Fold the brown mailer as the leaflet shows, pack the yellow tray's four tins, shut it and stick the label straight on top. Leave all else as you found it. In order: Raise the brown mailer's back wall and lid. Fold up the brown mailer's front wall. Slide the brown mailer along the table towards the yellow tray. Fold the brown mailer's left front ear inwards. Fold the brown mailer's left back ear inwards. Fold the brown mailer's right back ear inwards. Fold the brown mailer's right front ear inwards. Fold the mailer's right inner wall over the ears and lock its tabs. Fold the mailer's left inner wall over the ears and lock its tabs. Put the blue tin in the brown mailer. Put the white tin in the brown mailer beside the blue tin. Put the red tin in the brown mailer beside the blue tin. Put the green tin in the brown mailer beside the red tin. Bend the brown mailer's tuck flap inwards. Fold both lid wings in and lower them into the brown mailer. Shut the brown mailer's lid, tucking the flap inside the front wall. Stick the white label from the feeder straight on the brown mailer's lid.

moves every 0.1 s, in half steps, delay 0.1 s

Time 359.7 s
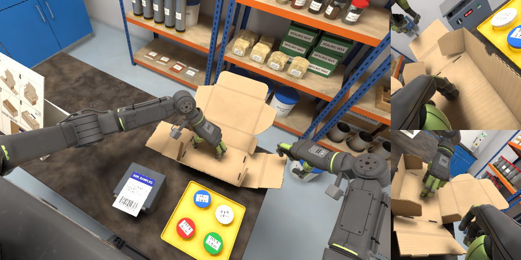C553 R582645331486598516439479576030t516516607i516578607m506544575r490540566l479539559e568619246 L523669354502600500408502539073t515497625i524409625m506409625r490460566l479461560e431626342

Ri499501501
Rt501497506i499505508 Lm500496501
Rt501489514i498515516 L493514499
Rt500480516i499523515 Li500500501
Rt499476510i501518508 Lt500499501m500497502
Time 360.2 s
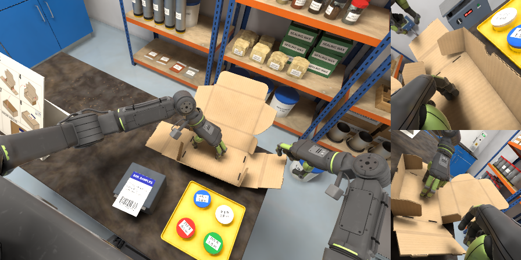C553 R582645331486598516439479576037t517512613i515584616m506544575r490540566l479539559e568619246 L523669354502600500408502539073t515497624i524409625m506409625r490460566l479461560e431626342

hold
Ri501504499
Rt499497499
hold
hold
